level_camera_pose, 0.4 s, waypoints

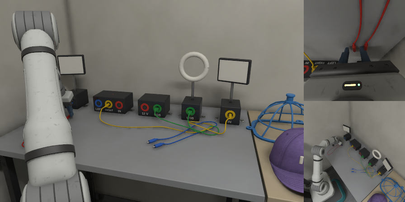R -399 390 992, 4 91 40, -99 0 12, 34. Base. Camera 417, -1 32 95, 100 2 0
R400597498504591540401500512034 B500500500

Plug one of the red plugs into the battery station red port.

R400601499505591540401500512000
